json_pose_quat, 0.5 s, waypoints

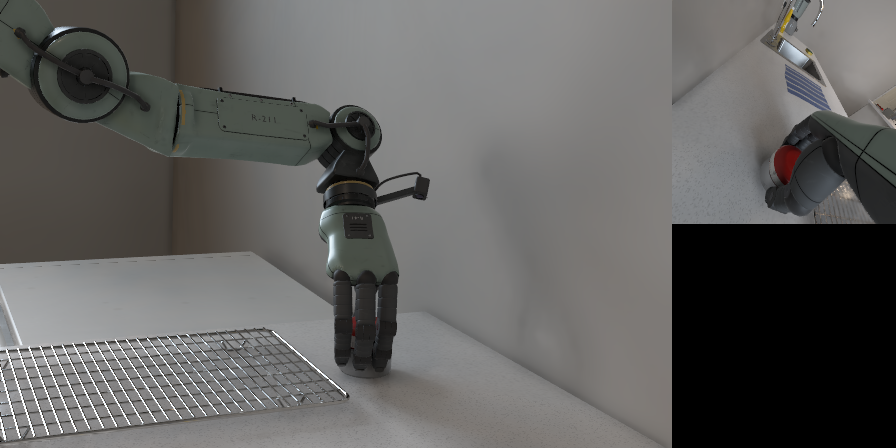R 462 -537 940, 0 0 -100, -88 -47 0, 54, tips 20 19 148, 27 92 150, 5 93 150, -16 88 146. Camera -576 -879 1300, 92 35 -19, 36 -93 5
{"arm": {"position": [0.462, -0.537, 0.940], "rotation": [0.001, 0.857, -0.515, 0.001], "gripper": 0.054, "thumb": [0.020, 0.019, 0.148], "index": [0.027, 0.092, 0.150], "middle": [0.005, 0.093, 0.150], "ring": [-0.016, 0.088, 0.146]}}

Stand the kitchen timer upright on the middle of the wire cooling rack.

{"arm": {"position": [0.462, -0.536, 0.957], "rotation": [0.001, 0.862, -0.507, 0.001], "gripper": 0.039, "thumb": [0.022, 0.044, 0.144], "index": [0.027, 0.077, 0.147], "middle": [0.005, 0.082, 0.148], "ring": [-0.016, 0.087, 0.146]}}
